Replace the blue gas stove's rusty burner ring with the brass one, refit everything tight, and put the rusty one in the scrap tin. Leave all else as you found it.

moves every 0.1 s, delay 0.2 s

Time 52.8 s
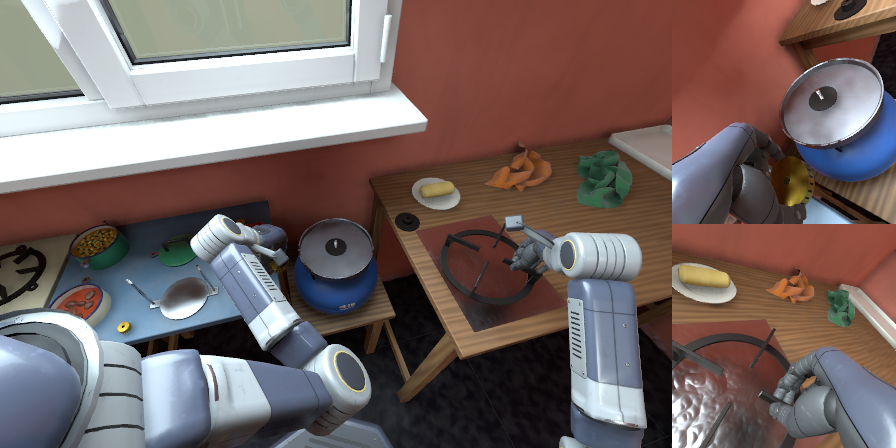C549 R595629331491599508559498580000t518540624i521554622m508555619r488560622l477545602e582623241 L464646351500600500462500408032t515487624i515422625m506457567r491460559l479461553e494612269 E513549

L540499525500502500500
L539500525500502500500m500499498r500499499l500499499
L538501524501502500500e508487510
L534502521e507488509
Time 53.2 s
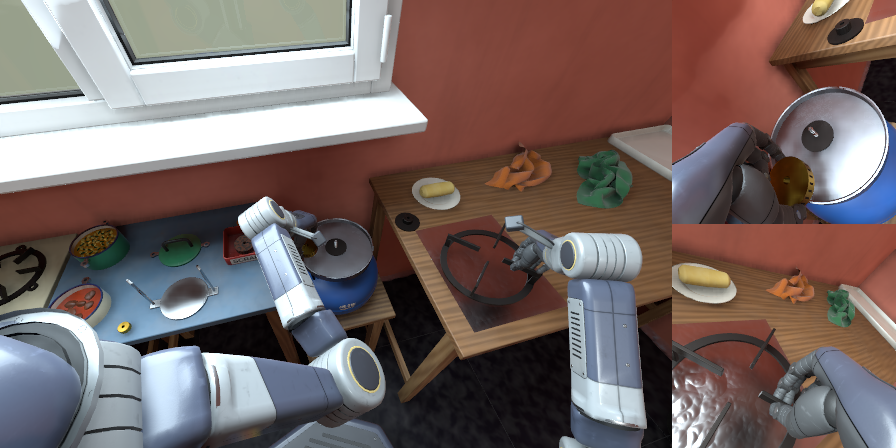C549 R595629331491599508559498580000t518540624i521554622m508555619r488560622l477545602e582623241 L482646363500600499459499409033t515487624i515422625m506456564r490459558l479460552e498607271 E513549

L528505517501501500500m500499499r500499499l500499499e504491509
L515511510
L504515503
L499510499r499499499
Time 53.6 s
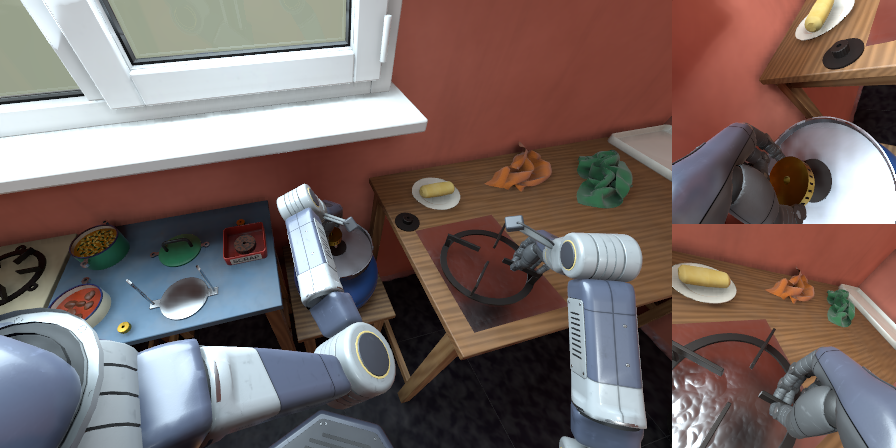C549 R595629331491599508559498580000t518540624i521554622m508555619r488560622l477545602e582623241 L494650371499600500457499410033t515487624i515422625m506455563r490458556l478458551e500603274 E513549

L499503499
hold
hold
hold
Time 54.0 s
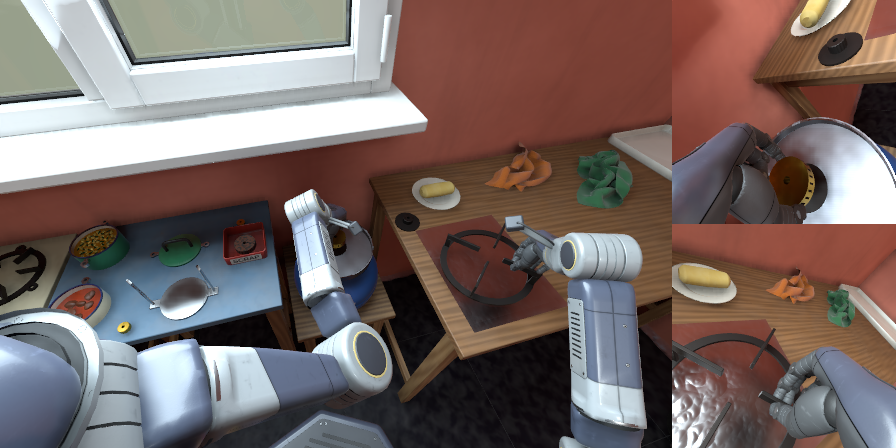C549 R595629331491599508559498580000t518540624i521554622m508555619r488560622l477545602e582623241 L495653371499600500457500410033t515487624i515422625m506455562r490457556l478458551e499605274 E513549

L499500500
L499502500
L499503500
L499504500
L499505499
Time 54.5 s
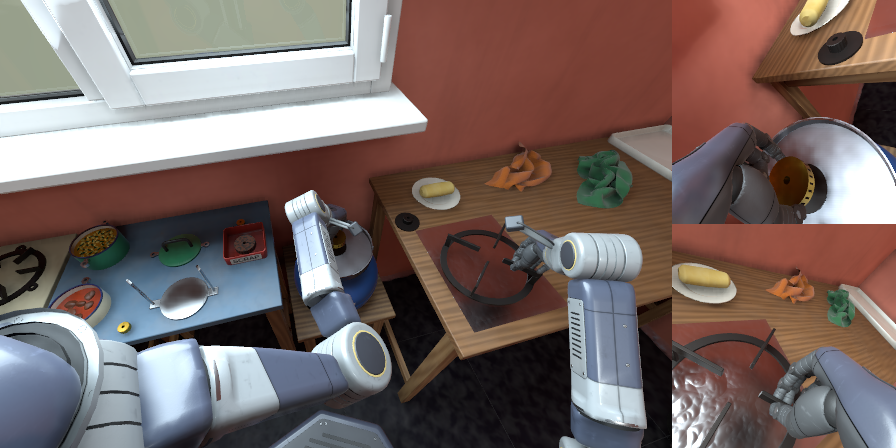C549 R595629331491599508559498580000t518540624i521554622m508555619r488560622l477545602e582623241 L495654371499600500457500410033t515487624i515422625m506455562r489457556l478458551e499605274 E513549

L499505499
L499504499
L499504499
L499504499
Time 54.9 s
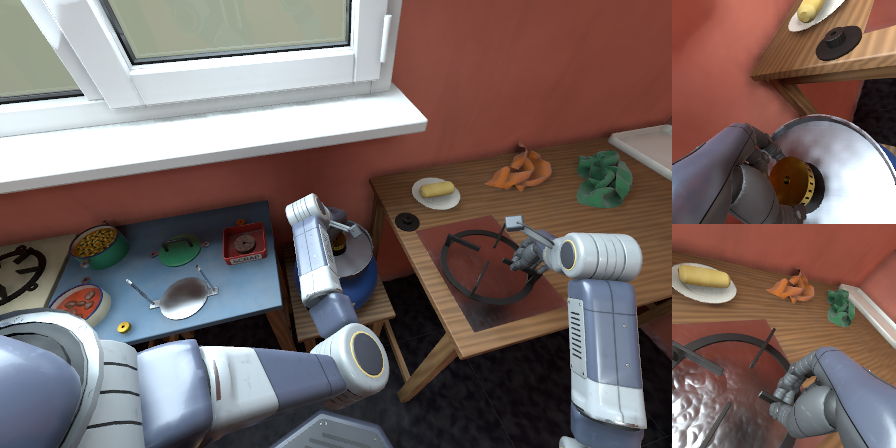C549 R595629331491599508559498580000t518540624i521554622m508555619r488560622l477545602e582623241 L495656371499600500457500410033t515487624i515422625m506455562r489457556l478458551e498606274 E513549

L499504499
L499504499
L499504499
L499504499
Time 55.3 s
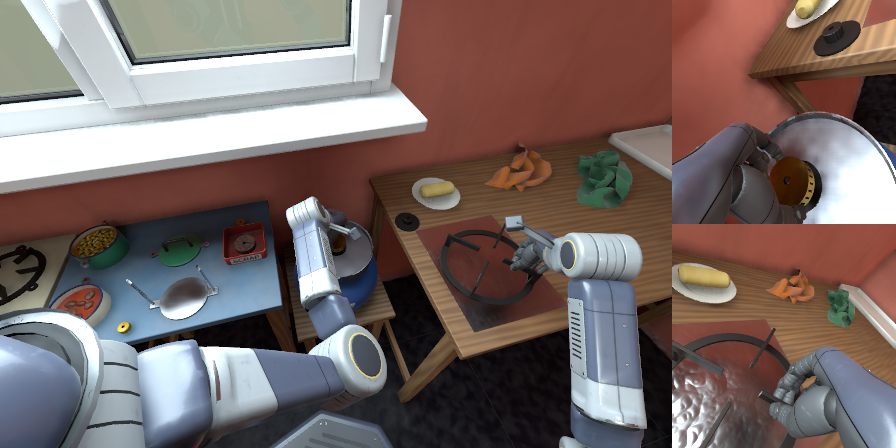C549 R595629331491599508559498580000t518540624i521554622m508555619r488560622l477545602e582623241 L495658371499600500457500410033t515487624i515422625m506455562r489457556l478458551e497607274 E513549

L499504499
L499505499
L499504499
L499502499
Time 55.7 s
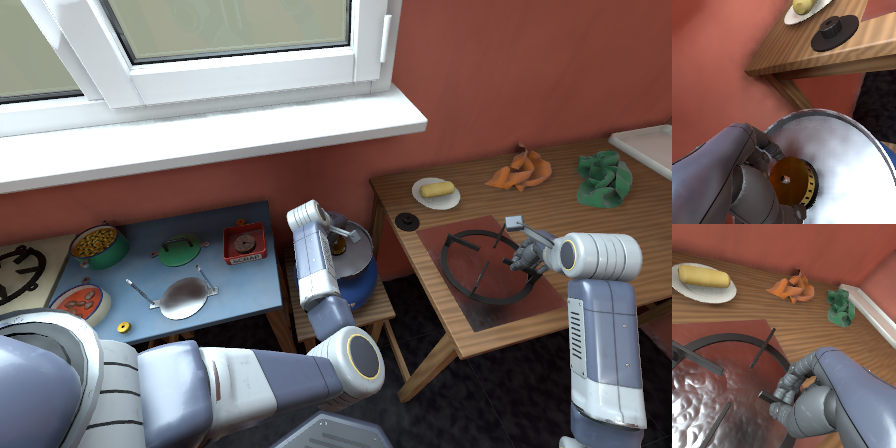C549 R595629331491599508559498580000t518540624i521554622m508555619r488560622l477545602e582623241 L495661371499600500457500410033t515487624i515422625m506455562r489457556l478458551e497608273 E513549

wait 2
Lt501486498i501514498
L499500499t499500500i500501500
L499499499t500501500i500499500
L499496499t500502500i500497500
L499485500t500503500i500497500e505493504
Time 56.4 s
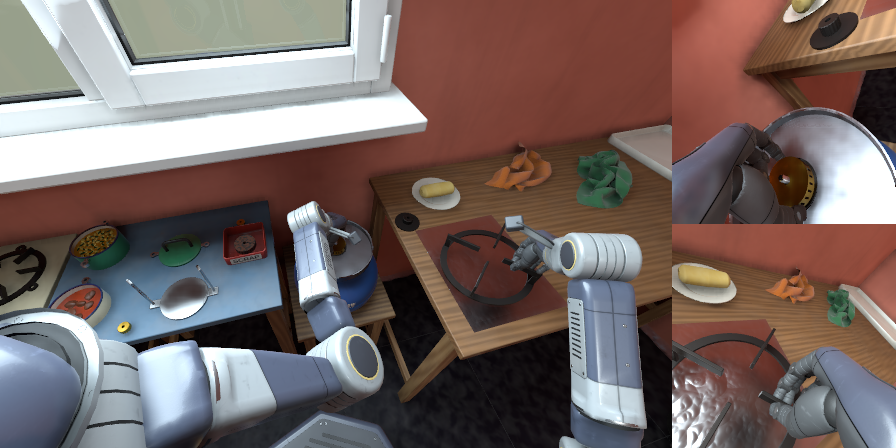C549 R595629331491599508559498580000t518540624i521554622m508555619r488560622l477545602e582623241 L495661371499600500457500410036t515489624i515421625m506455562r489457556l478458551e497608274 E513549

L499472500t500506500i500493500m500501503r500501502l500501501e508489505
L499461499m500501506r500502506l501503503e510486506
L502457499500501499500t500503500l500501504e510484507
L516464503m500500506r500501503l500501503
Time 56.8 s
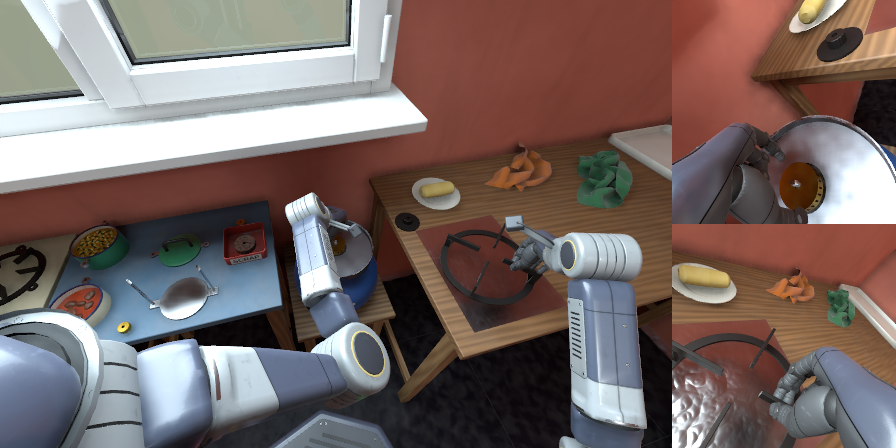C549 R595629331491599508559498580000t518540624i521554622m508555619r488560622l477545602e582623241 L495650371499600500457500410044t515494624i515414625m506456565r490459558l478459552e500604274 E513549

L531477507500501500500t500499500m500500506r500500505l500499504
L542489509500502500500l501501504
L546496510500503500500m500500503l501501504
L548499511500503500500r500500502e506485509
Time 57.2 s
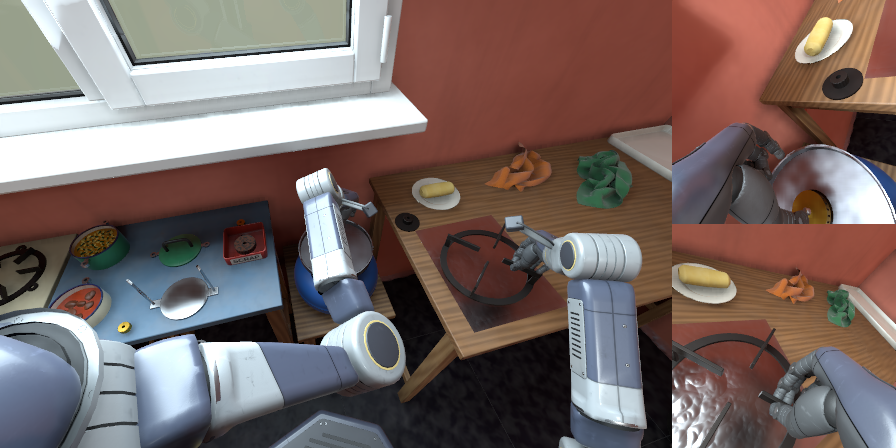C549 R595629331491599508559498580000t518540624i521554622m508555619r488560622l477545602e582623241 L507640374500600500455500411044t515494624i515413625m506456573r490460564l478460557e504598276 E513549

L548499511500502500500
L548498511501502500500
L546499510501502500500
L543499509500502499500
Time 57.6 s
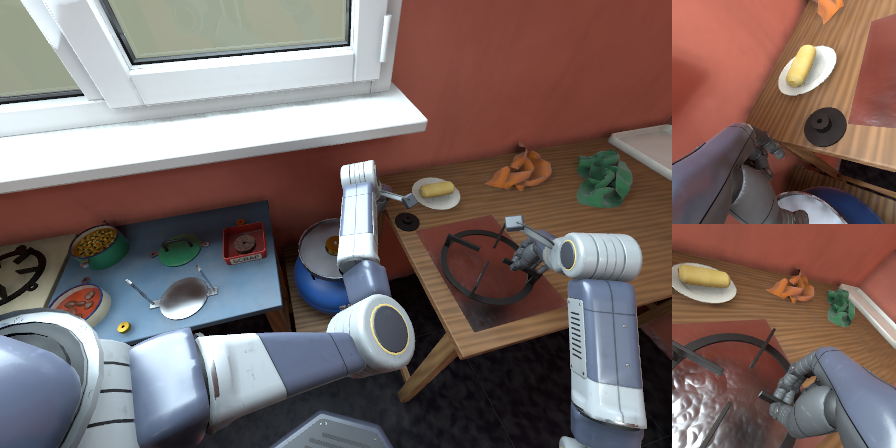C549 R595629331491599508559498580000t518540624i521554622m508555619r488560622l477545602e582623241 L531639380499600500451499413044t515494624i515413625m506456574r490460566l479461559e505591281 E513549

L537500508500502499500
L525505505
L514509502
L505506500501500499500
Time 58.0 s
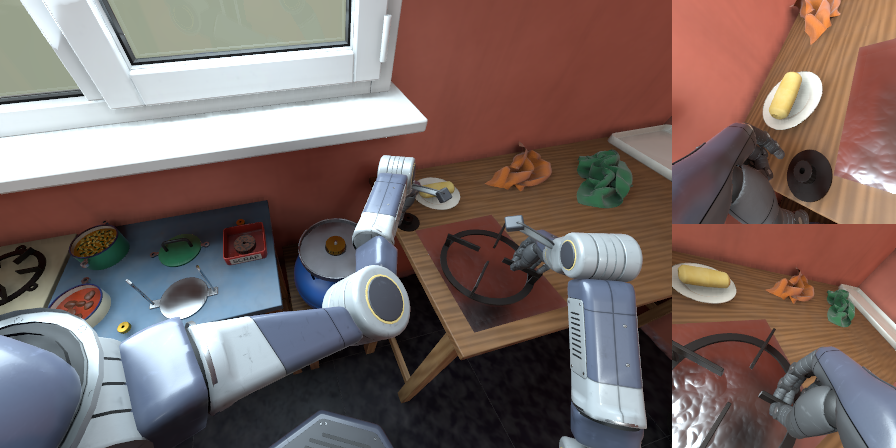C549 R595629331491599508559498580000t518540624i521554622m508555619r488560622l477545602e582623241 L545640383499600499449499414044t515494624i515413625m506456574r490460566l479461559e503586289 E513549

L500501499
hold
hold
hold
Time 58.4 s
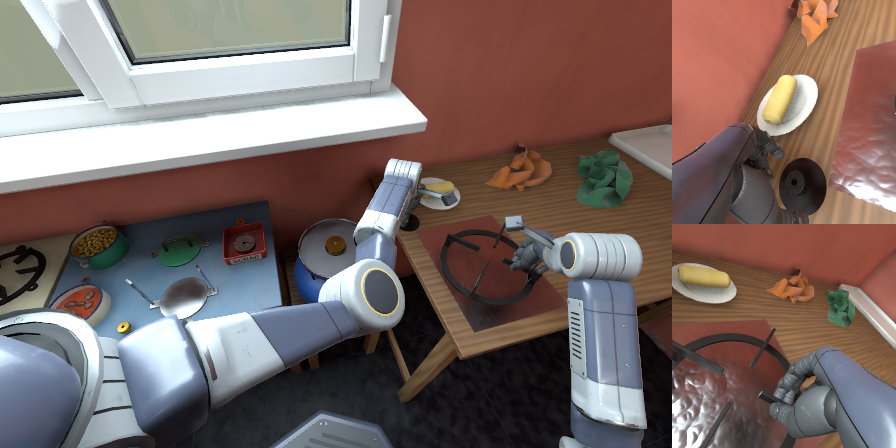C549 R595629331491599508559498580000t518540624i521554622m508555619r488560622l477545602e582623241 L547642383500600500449500414044t515494624i515413625m506456574r490460566l479461559e503586290 E513549

hold
hold
L498499499
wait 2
L498504499t500492500i500509500
L498509499t500489500i500513500
L499508499t500489500i500512500
L499505499t500490500i500512500
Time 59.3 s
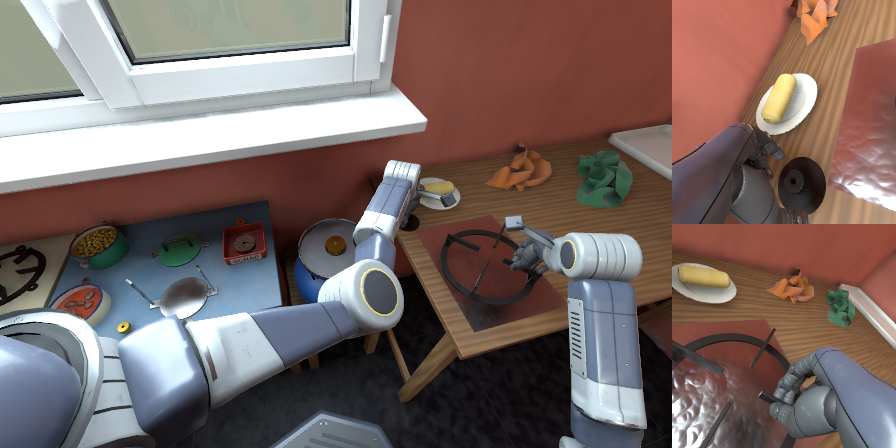C549 R595629331491599508559498580000t518540624i521554622m508555619r488560622l477545602e582623241 L547644383500600500449500414035t515488624i515420625m506456574r490460566l479461559e502587290 E513549

L498503499t500491500i500512500
L498502499t500491500i500511500
Lt500490500i500506500
Lt500500499i500502499
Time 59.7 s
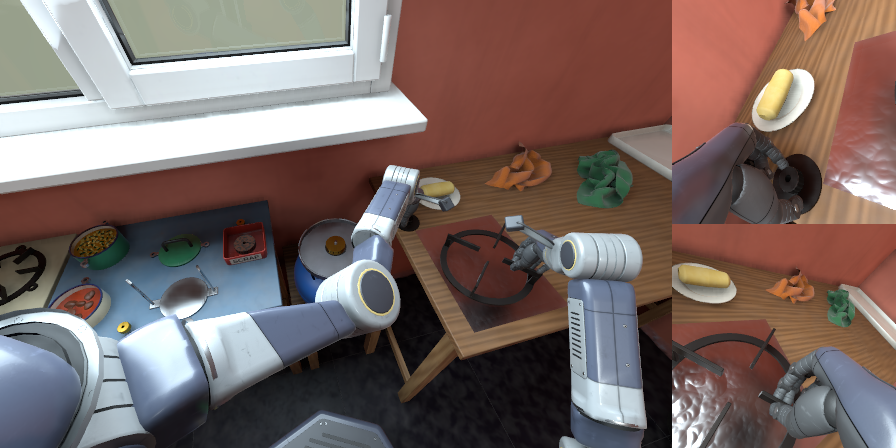C549 R595629331491599508559498580000t518540624i521554622m508555619r488560622l477545602e582623241 L547647383500600500449500414017t515477625i515434626m506456574r490460566l479461559e501588290 E513549

Lt501494498i502508497m500500498r500500498l500499499
L499497499t502488496i503515495m500500497r500500497l501500497
L497486499t502484496i503516495
L495476498500499500500t501482496i502517495m500500497r500500497l501499497e508491496
L491480497500493500500m500500497r500500497l501499498
